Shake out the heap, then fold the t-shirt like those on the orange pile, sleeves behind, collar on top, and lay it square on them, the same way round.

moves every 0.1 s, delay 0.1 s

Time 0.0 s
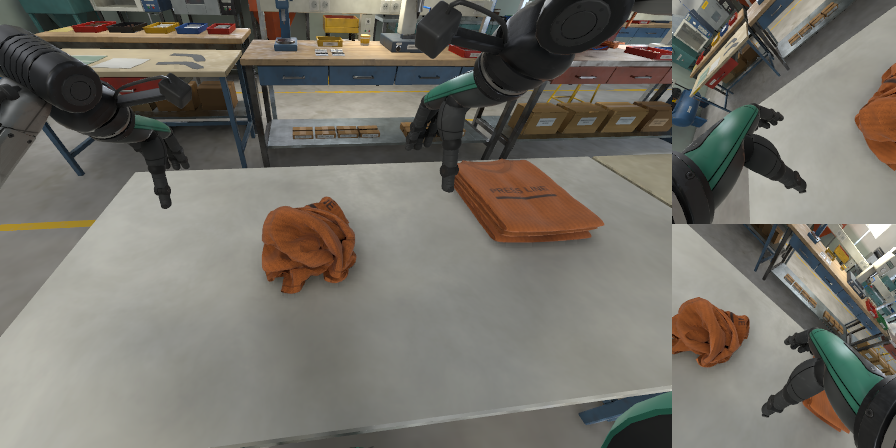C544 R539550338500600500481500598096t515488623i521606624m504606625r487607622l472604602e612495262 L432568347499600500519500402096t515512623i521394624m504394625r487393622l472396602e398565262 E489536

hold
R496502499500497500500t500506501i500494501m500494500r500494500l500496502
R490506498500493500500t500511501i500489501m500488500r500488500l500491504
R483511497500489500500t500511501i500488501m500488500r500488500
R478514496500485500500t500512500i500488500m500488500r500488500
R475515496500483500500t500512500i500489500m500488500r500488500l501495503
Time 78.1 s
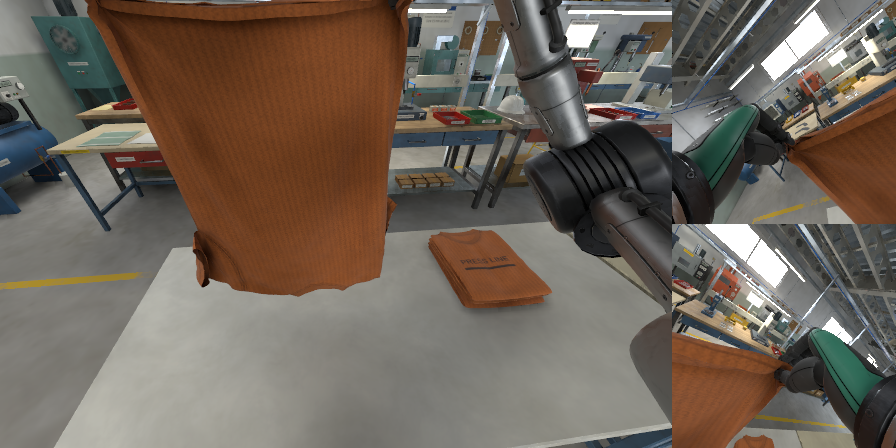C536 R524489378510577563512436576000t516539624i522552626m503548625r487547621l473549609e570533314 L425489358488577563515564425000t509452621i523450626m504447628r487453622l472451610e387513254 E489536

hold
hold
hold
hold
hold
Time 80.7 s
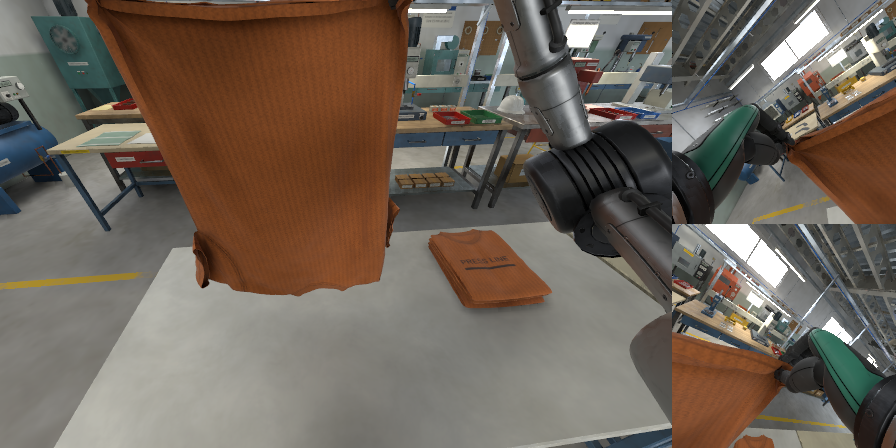C536 R524489378510577563512436576000t516539624i522552626m503548625r487547621l473549609e570533314 L425489358488577563515564425000t509452621i523450626m504447628r487453622l472451610e387513254 E489536

B498494503
B496490506
B494486508
B492482510
B490478513
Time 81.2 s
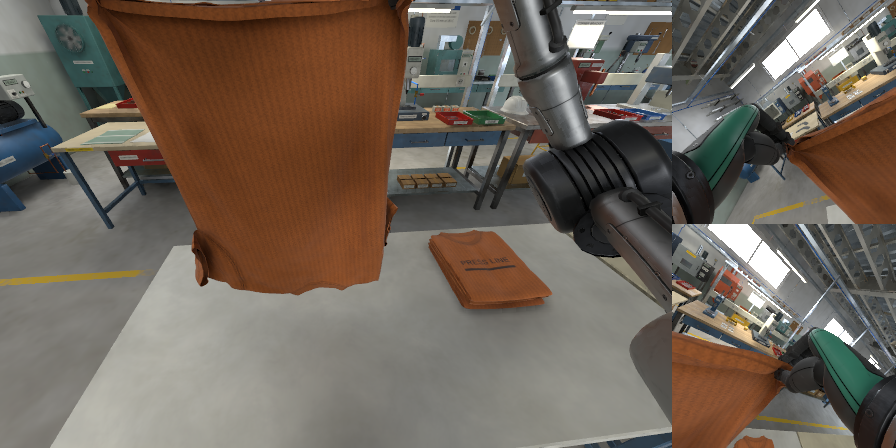C536 R524489378510577563511436576000t516539624i522552626m503548625r487547621l473549609e571533313 L425489358488577563515564425000t509452621i523450626m504447628r487453622l472451610e388513253 E489536

B488475515
B487471517
B486467519
B485464521
B484461522
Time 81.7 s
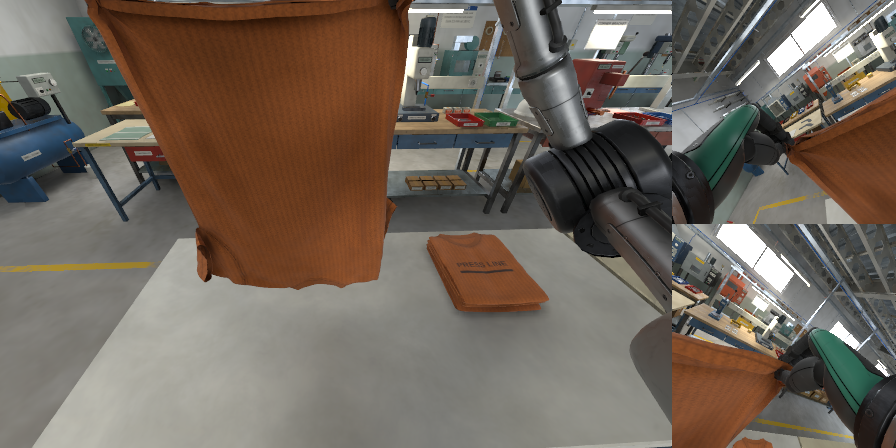C536 R524489378510577563511436576000t516539624i522552626m503548625r487547621l473549609e572533314 L425489358488577563515564425000t509452621i523450625m504447628r487453622l472451610e389513253 E489536

B483459523
B482456525
B481455526
L501499499 B480453527
B479452528
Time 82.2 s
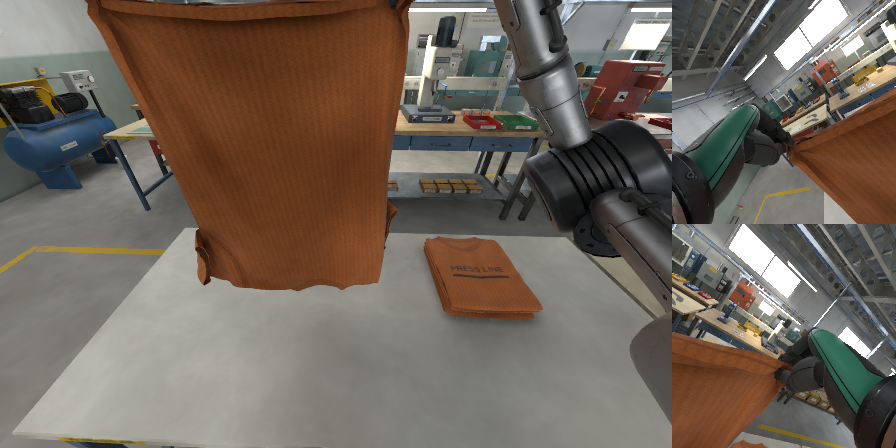C536 R524489378510577563512436576000t516539624i522552626m503548625r487547621l473549609e571533314 L425489358488577563515564425000t509452621i523450625m504447628r487453622l472451610e389513253 E489536

B479450529
B479450528
B479449528
B479449529
B480450529
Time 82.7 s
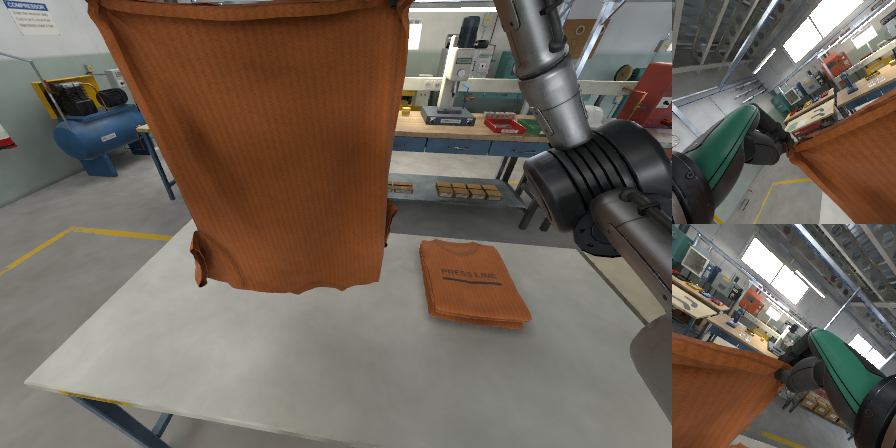C536 R524489378510577563512436576000t516539624i522552626m503548625r487547621l473549609e571533314 L425489358488577563515564425000t509452621i523451625m504447628r487453622l472451610e389513253 E489536

B480452528
B480453527
B480454526
B481455525
B482458524
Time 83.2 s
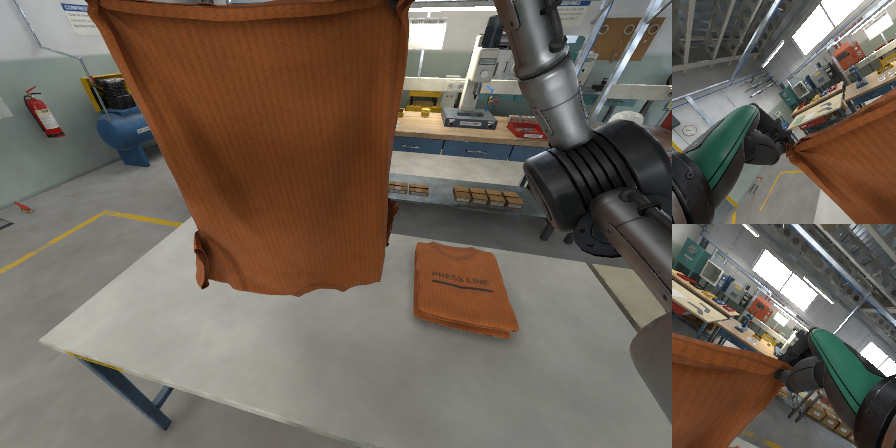C536 R524489378510577563512436576000t516539624i522552626m503548625r487547621l473549609e571533314 L425489358488577563515564425000t509451621i523451625m504447628r487453622l472451610e389513253 E489536

B484460523
B485463521
B486466520
B487470518
B488473515
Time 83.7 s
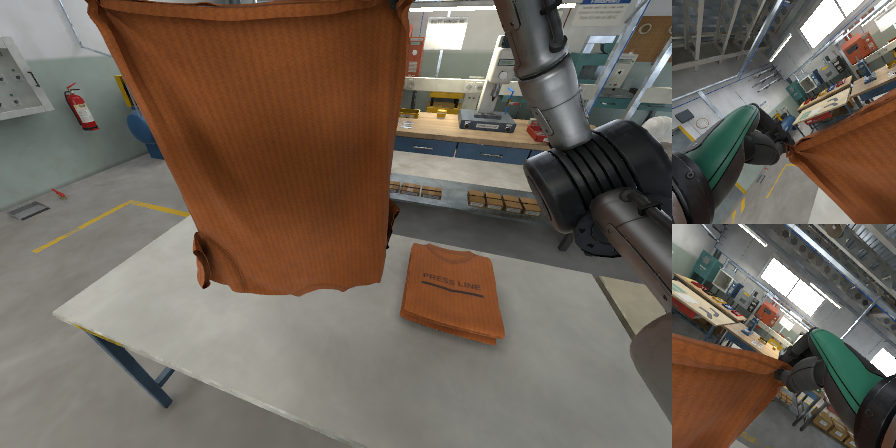C536 R524489378510577563512436576000t516539624i522552626m503548625r487547621l473549609e570533314 L425489358488577563515564425000t508451621i523451625m504447628r487453622l472451610e388513253 E489536

B490477513
B491481511
B493485509
B495489506
B497493504
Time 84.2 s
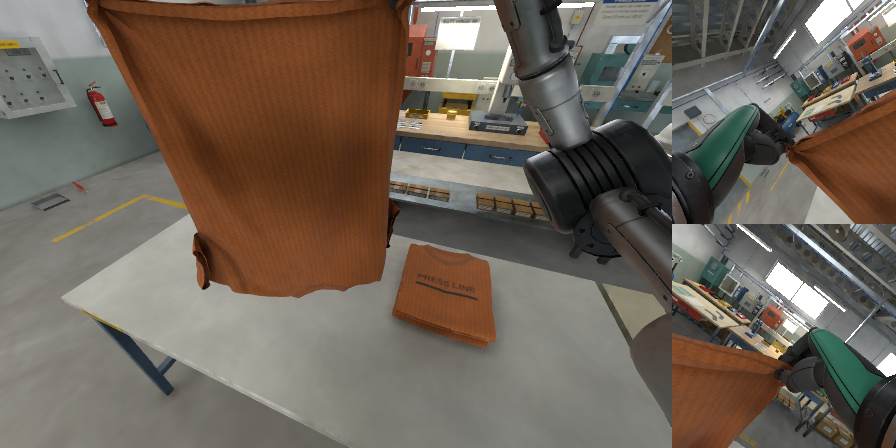C536 R524489378510577563512436576000t516539624i522552626m503548625r487547621l473549609e569533314 L425489358488577563515564425000t508451621i523451625m504447628r487453622l472451610e387513255 E489536

hold
hold
B500499501
B499498501
B499497502
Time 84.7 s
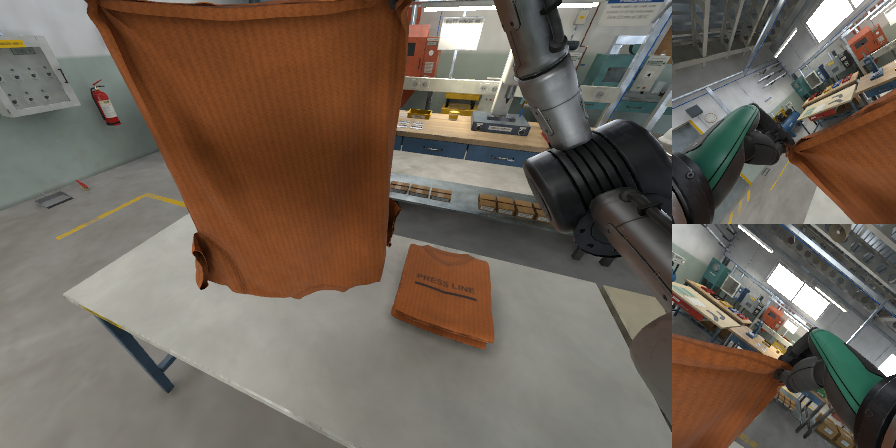C536 R524489378510577563512436576000t516539624i522552626m503548625r487547621l473549609e570533313 L425489358488577563515564425000t508451621i523451625m504447628r487453622l472451610e388513254 E489536

B499496502
B498495503
B497495503
B497494503
B497493504
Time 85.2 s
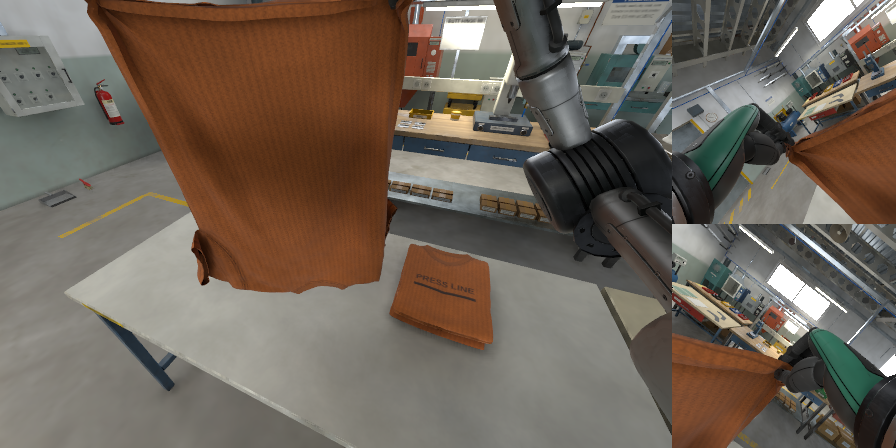C536 R524489378510577563512436576000t516539624i522552626m503548625r487547621l473549609e570533313 L425489358488577563515564425000t508451621i523451625m504447628r487453622l472451610e387513254 E489536

B497493504
B497492505
B496491505
B496491505
B496491505
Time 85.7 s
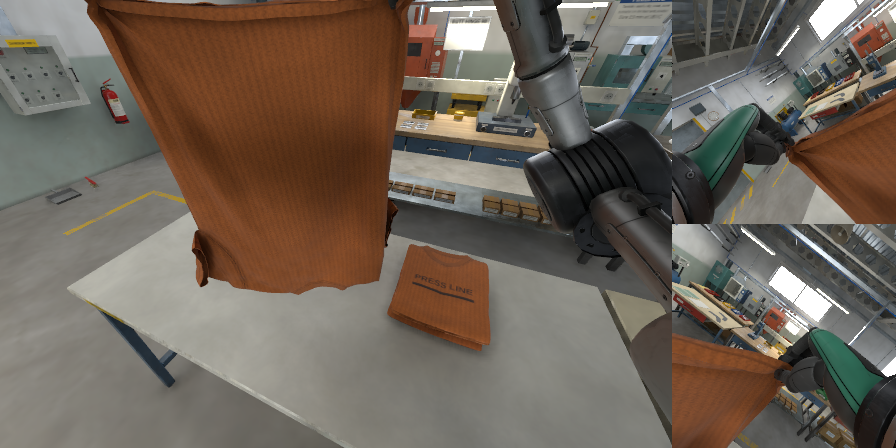C536 R524489378510577563512436576000t516539624i522552626m503548625r487547621l473549609e570533313 L425489358488577563515564425000t508451621i523451625m504447628r487453622l472451610e387513254 E489536

R500499499 B496490506
B495490506
B495490506
B496490506
B496490506
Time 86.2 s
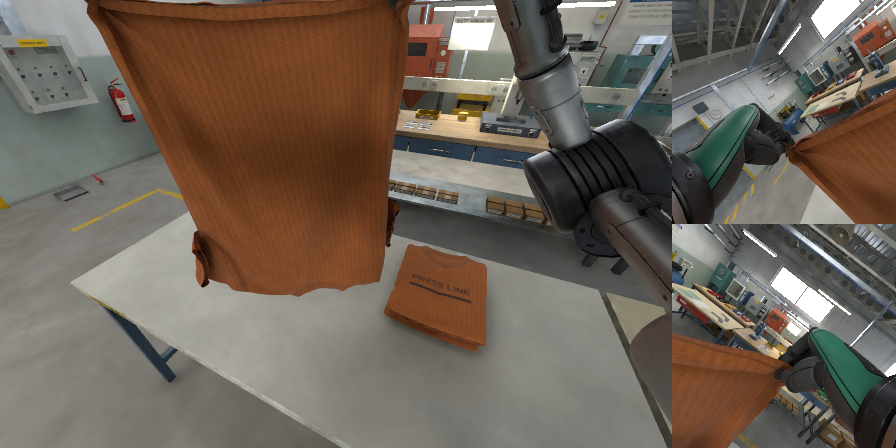C536 R524489378510577563512436576000t516539624i522552626m503548625r487547621l473549609e570533314 L425489358488577563515564425000t508451621i522451625m504447628r487453622l472451610e387513254 E489536

B495490505
B495490505
B496490506
B496491506
B496491505
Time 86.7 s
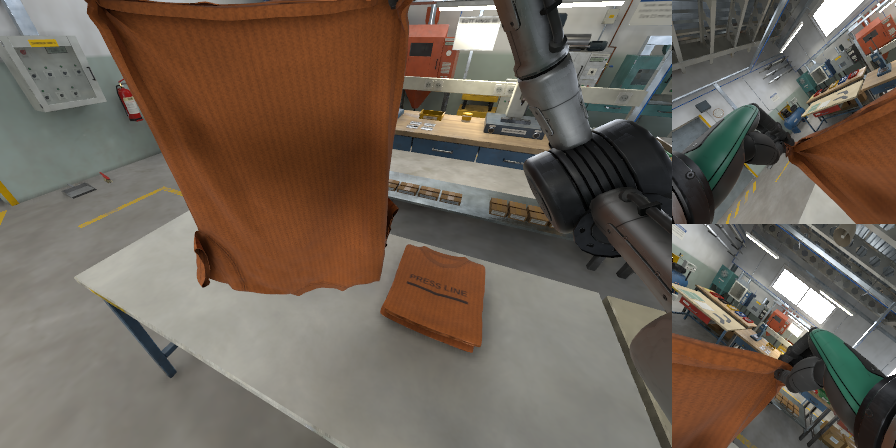C536 R524489378510577563512436576000t516539624i522552626m503548625r487547621l473549609e570533314 L425489358488577563515564425000t508451621i522451625m504447628r487453622l472451610e387513254 E489536

B496492505
B497492505
B497493504
B497493504
B497494503
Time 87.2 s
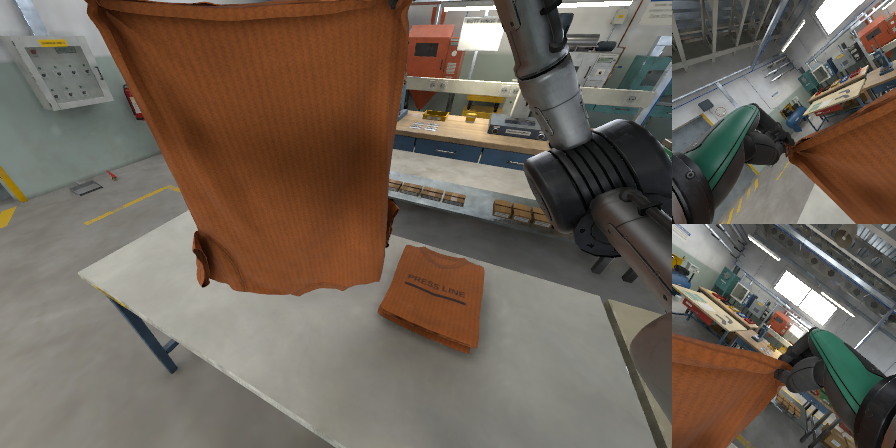C536 R524489378510577563512436576000t516539624i522552626m503548625r487547621l473549609e570533314 L425489358488577563515564425000t508451621i522451625m504447628r487453622l472451610e387513254 E489536

B498494503
B498495503
B498496502
B499498501
B499498501
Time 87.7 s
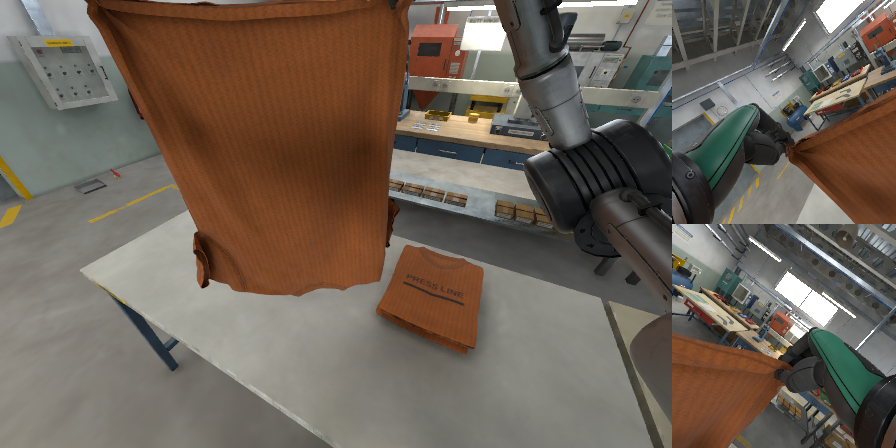C536 R524489378510577563512436576000t516539624i522552626m503548625r487547621l473549609e569533314 L425489358488577563515564425000t508451621i522451625m504447628r487453622l472451610e387513254 E489536

hold
hold
hold
hold
hold
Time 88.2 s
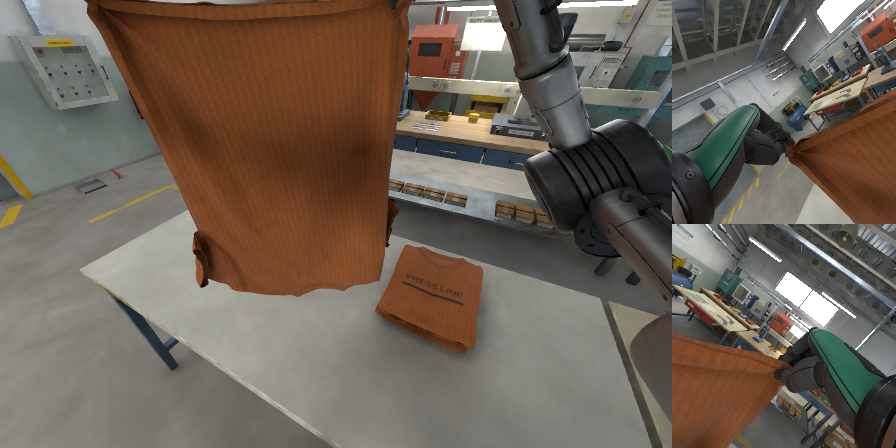C536 R524489378510577563512436576000t516539624i522552626m503548625r487547621l473549609e569533314 L425489358488577563515564425000t508451621i522451625m504447628r487453622l472451610e387513255 E489536

hold
hold
hold
hold
hold
hold
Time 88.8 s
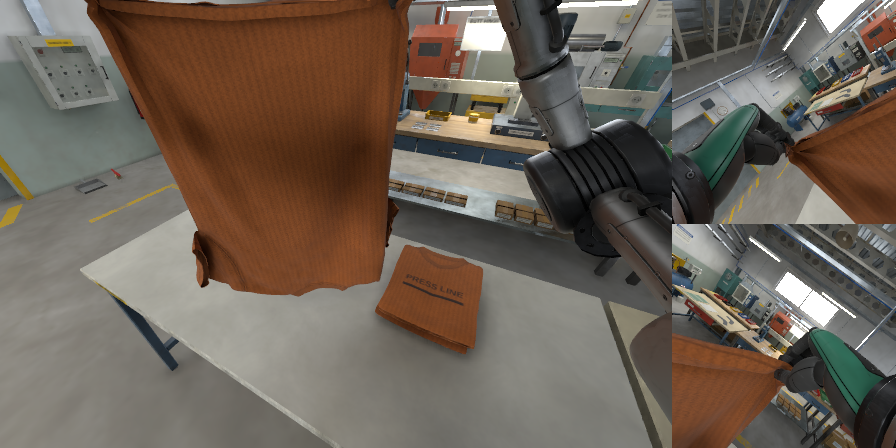C536 R524489378510577563512436576000t516539624i522552626m503548625r487547621l473549609e570533314 L425489358488577563515564425000t508451621i522451625m504447628r487453622l472451610e387513254 E489536

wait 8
R501500506501499500500 L503499499500499499500
R503501513501497500500 L506499498501499497500
R505502520501495500500 L510500497501498495500
R505502524502494500500 L513501497501497494500
R505503525503494500500 L515501497501497494500
